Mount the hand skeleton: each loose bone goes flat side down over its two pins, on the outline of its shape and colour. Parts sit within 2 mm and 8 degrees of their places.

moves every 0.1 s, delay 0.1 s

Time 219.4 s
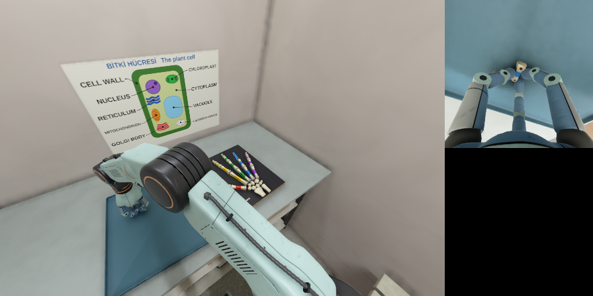C540 R412658336500600500551500414013t500485646i511507646m488508647e480558297

R500496500
R500492500
R500488500
R500489500
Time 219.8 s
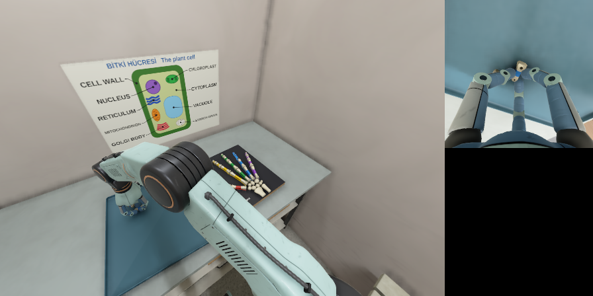C540 R412656336500600500551500414013t500485646i511507646m488507646e480557297

hold
hold
R500500500
hold
R503492502500501500500
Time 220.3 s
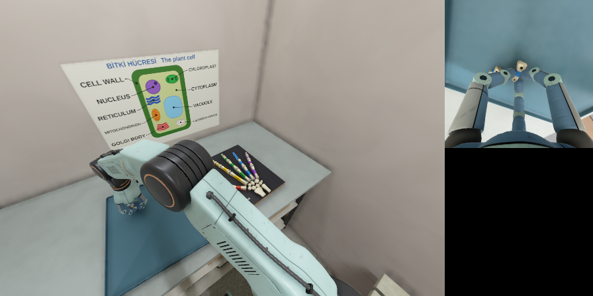C540 R412654336500600500551500414012t500485646i511507646m488507646e481556296

R508479506501504500500
R518472513500508500500
R530475521500513499500t500505498i500498500
R540482529500518499500
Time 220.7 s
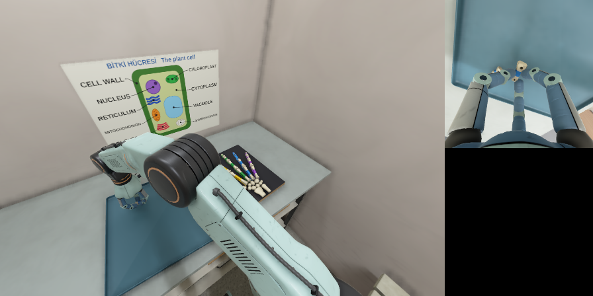C540 R417645340500600500543500410012t500485646i511507646m488507646e487549297

R546489534500522499500
R549494537500523499500
R550498538500523499500
R551500537500524499500
